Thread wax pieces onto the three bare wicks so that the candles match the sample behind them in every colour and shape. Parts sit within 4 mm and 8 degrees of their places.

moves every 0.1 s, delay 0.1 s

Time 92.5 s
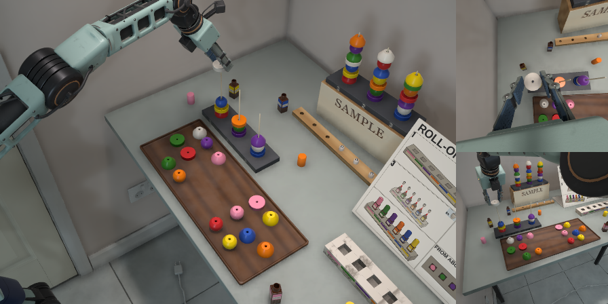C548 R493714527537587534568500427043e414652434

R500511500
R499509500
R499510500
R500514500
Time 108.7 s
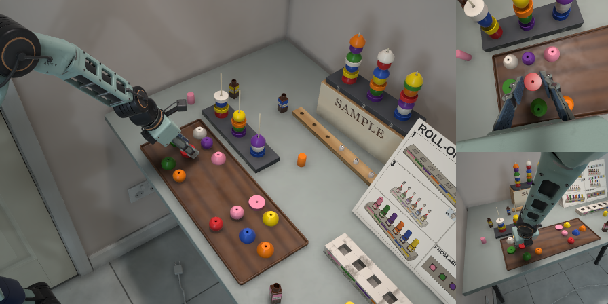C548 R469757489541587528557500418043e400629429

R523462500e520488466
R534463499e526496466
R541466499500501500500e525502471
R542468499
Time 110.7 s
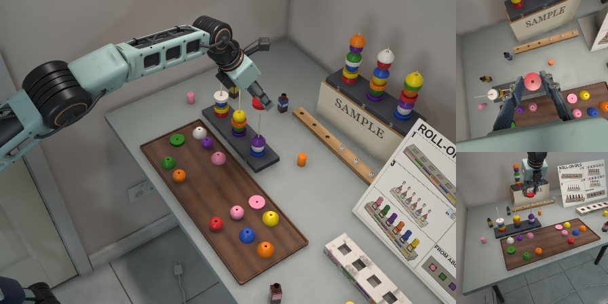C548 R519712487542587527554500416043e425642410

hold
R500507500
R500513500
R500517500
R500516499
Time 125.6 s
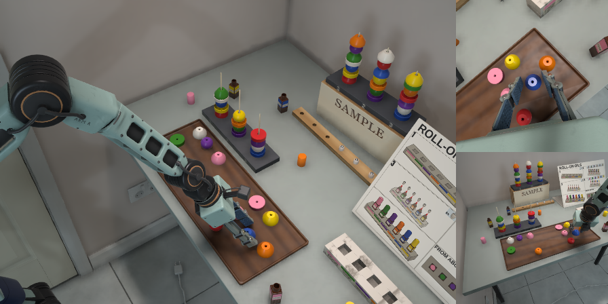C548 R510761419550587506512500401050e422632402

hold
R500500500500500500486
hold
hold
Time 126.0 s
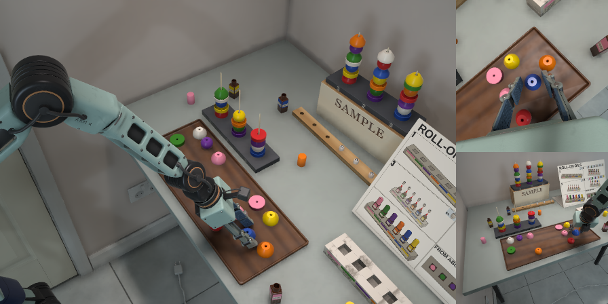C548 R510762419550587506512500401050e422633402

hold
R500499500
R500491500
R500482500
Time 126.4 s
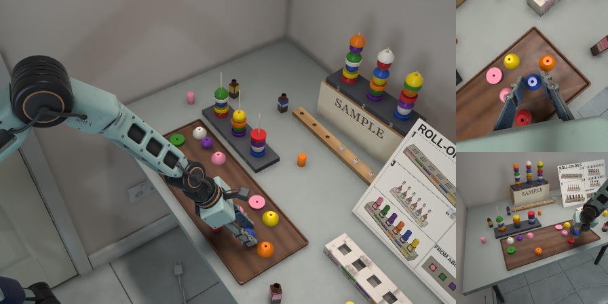C548 R510761419550587506512500401039e422632402

R500475503
R499472510
R499470524500498501500
R499470537500496501500
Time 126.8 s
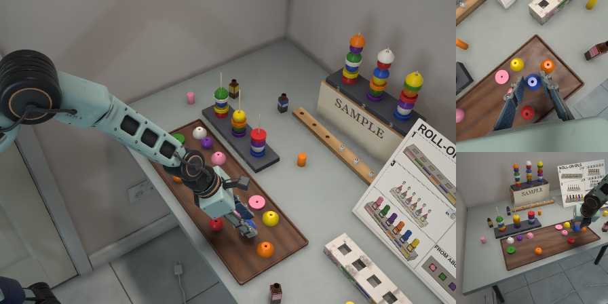C548 R510751421550586506512500401039e419626399

R499473545500494500500
R498476548500492500500
R498477548500490500500e500499499
R499477548501489500500
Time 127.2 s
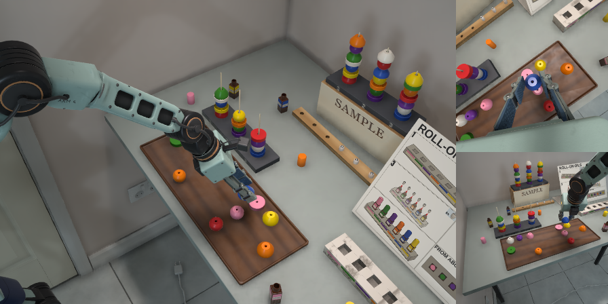C548 R509739440548587510521499402039e416623400

R499478549501487500500
R498478550501486500500
R498478549500487500500
R498478549500488500500
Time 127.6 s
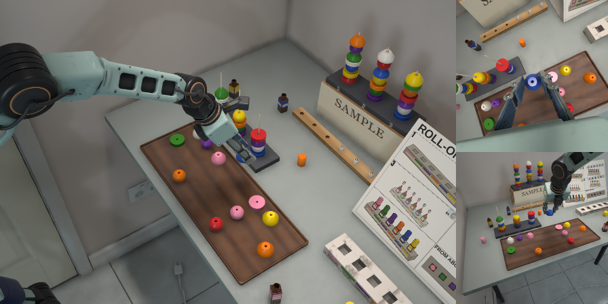C548 R508729462546587519539500408039e418625399

R498478550501488500500
R498479549501489499500
R498479548501491499500
R498479547501493500500
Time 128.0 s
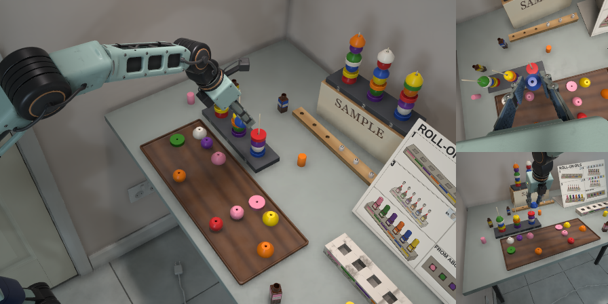C548 R507719483541587527555500416039e420631405

R499482541500495500500
R499485533
R499488526501499499500
R499492518
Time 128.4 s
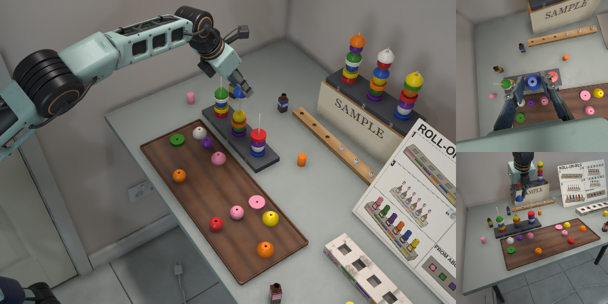C548 R507711501539587530561500421039e421640415

R500495511
R500496507
R500498504
hold
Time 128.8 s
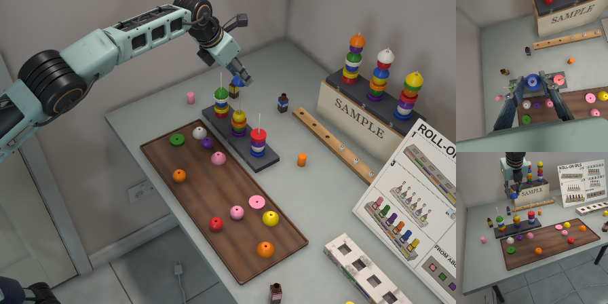C548 R506708507539587531561500421039e420643420

hold
hold
hold
R500508500
R499515500
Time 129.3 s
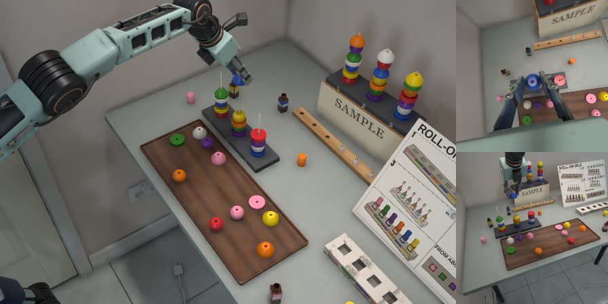C548 R506708507539587531561500421039e420644420

R500517500
R500514500
R500512500
R500511500
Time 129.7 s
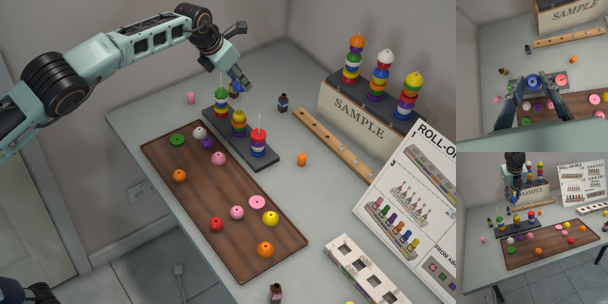C548 R506715507539587531561500421039e421645420

R500515500
R499522500
R499530500e506510500
R500534500
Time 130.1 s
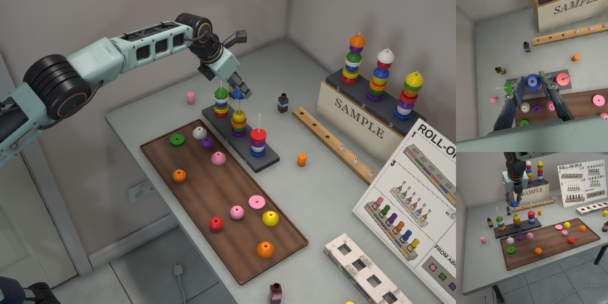C548 R506722507539587531561500421039e422647421

R500531500
R499523500
R499515500
R500510500499500500511
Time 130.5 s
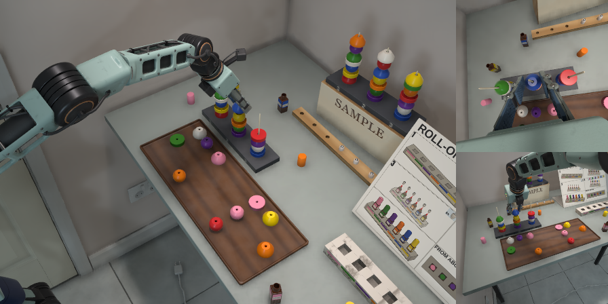C548 R506735507539587531561500421039e424651421

R500505500
R500501500500500500500
hold
hold
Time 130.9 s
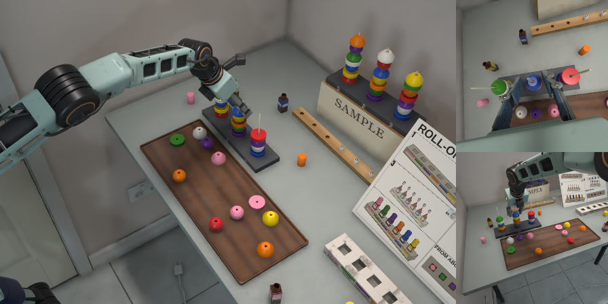C548 R506737507539587530561500421050e424653422

hold
R500491500
R499483499
R496480496
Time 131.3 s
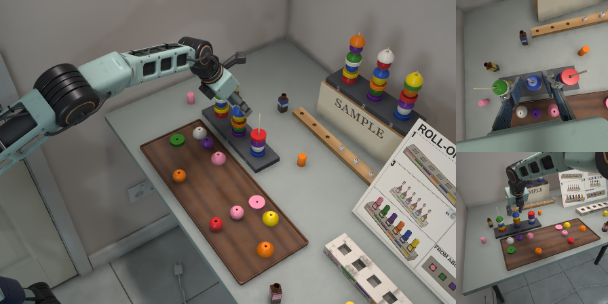C548 R506735507539587531561500421050e424652422

R492486492
R483497483
R473509473
R467517467500499500500
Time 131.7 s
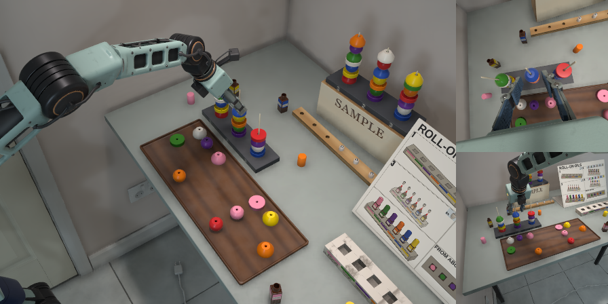C548 R500731502540587531561500421050e421643418

R466521465
R464523464500499501500
R463522464500499501494
R464520464499499501500
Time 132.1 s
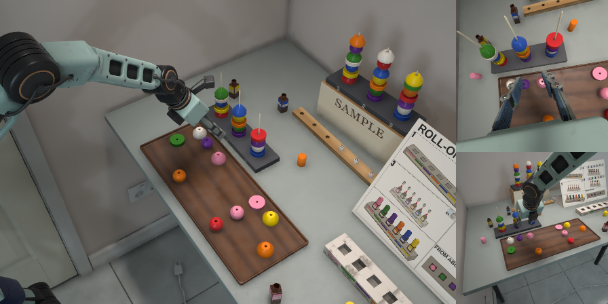C548 R485740486540586532562500422050e414628411

R465519464
R469516470
R474513475
R481509481
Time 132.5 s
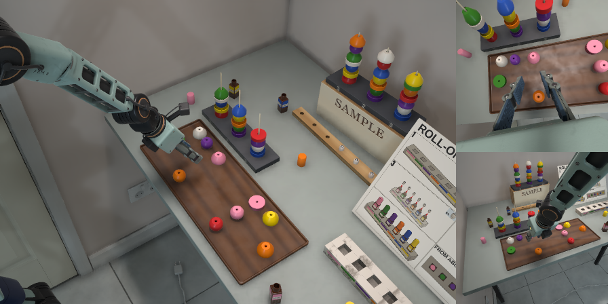C548 R471748472539586532563500422044e404619413

R486507486499500501500
R491506490
R495503494
R497501497
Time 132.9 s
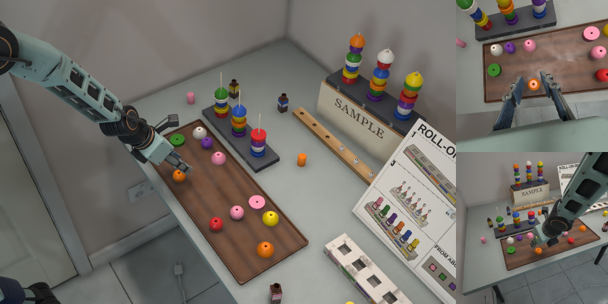C548 R465751466539587532563500423044e399617415

hold
hold
R500501500
hold
hold
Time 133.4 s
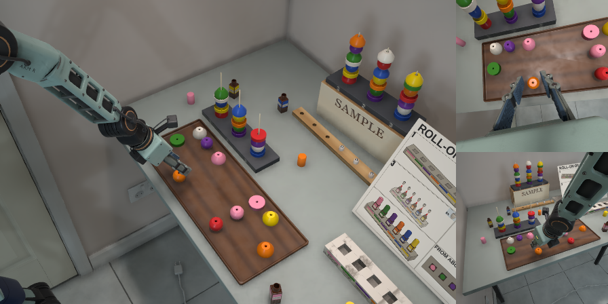C548 R465751466539587531563500423044e399617416

hold
R499503501
R498508502
R498514501
R499517500
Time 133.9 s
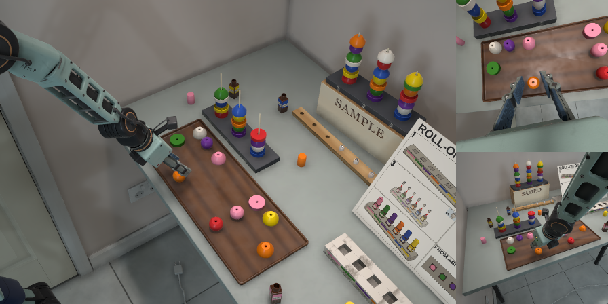C548 R465753466539587532563500422044e399618417

R500515500e499511516
R500513500
R500508501
R500505500
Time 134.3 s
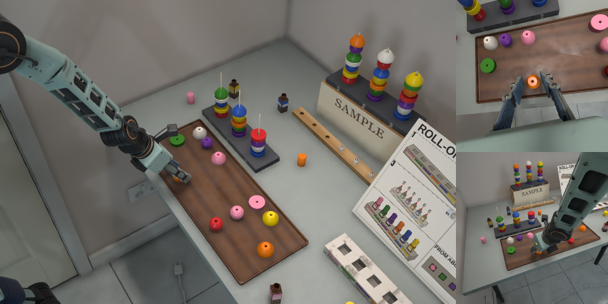C548 R464759466539587532563500423044e399623424

R500502500
hold
hold
R500500500500500500487
hold
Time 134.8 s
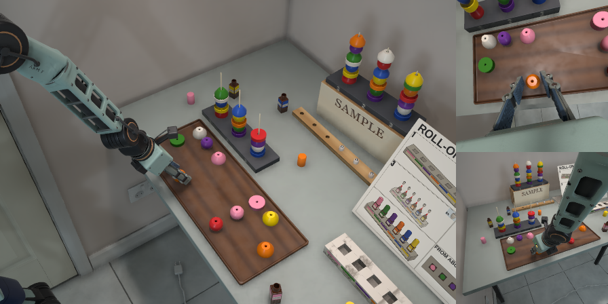C548 R464761467539587532563500423044e399624425

hold
hold
hold
hold
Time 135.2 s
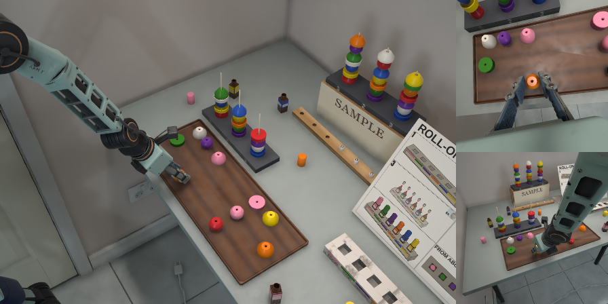C548 R464761467539587532563500423035e399624425

R500499500
R500491500
R501482500
R503474501
R507471503
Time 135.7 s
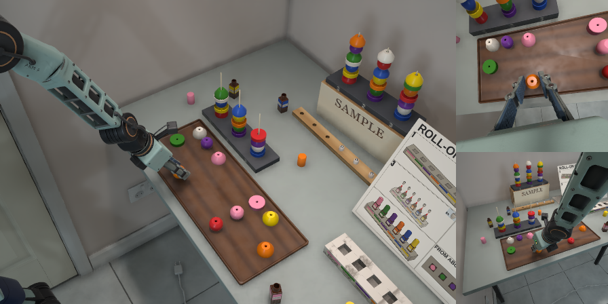C548 R465755467539587531563500422035e398621422

R519469508
R531468513500501500500
R538469515501502500500
R541471516501503500500
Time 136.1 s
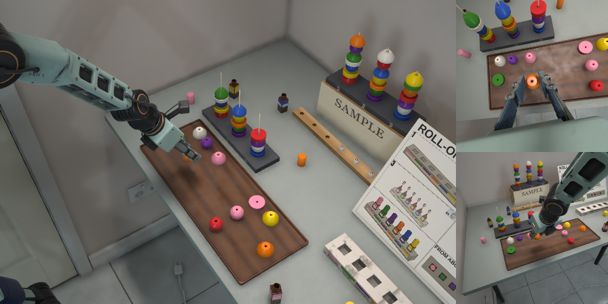C548 R475741471539587530562499422035e404616407

R542473516501503500500
R541474516500503500500
R542473516500503499500
R541473517501503499500
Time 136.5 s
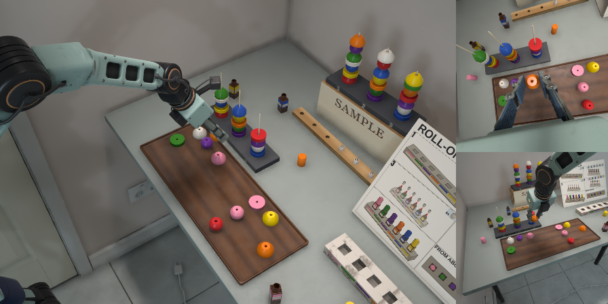C548 R493729477540587528558500419035e414622401

R541474517501503499500
R538476515500503499500
R532480513
R526483511
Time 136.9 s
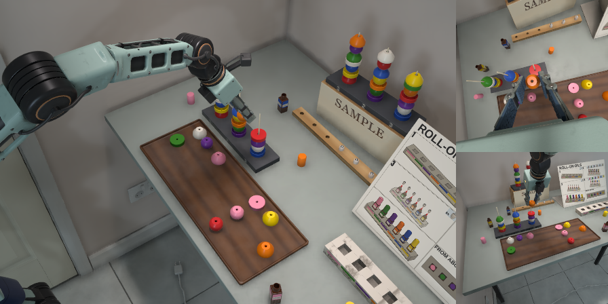C548 R510718484541587527555500416035e421632404

R521487508
R515490506
R509494504
R505497502
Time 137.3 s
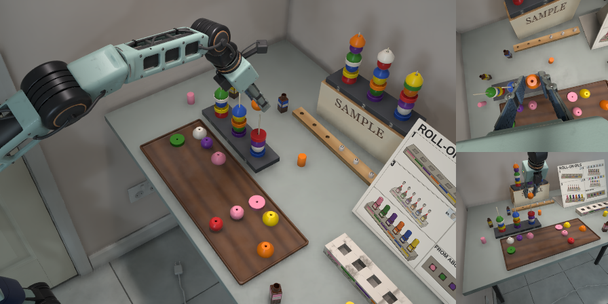C548 R518712487541587527555500416035e425640409

R504498501
hold
hold
hold
R500499500
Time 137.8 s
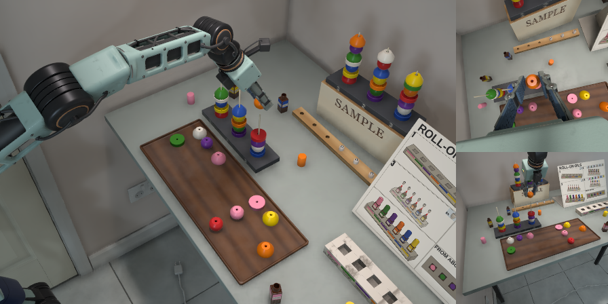C548 R519712487542587527555500416035e426642410

hold
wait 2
R500507500
R500514500
R500516500
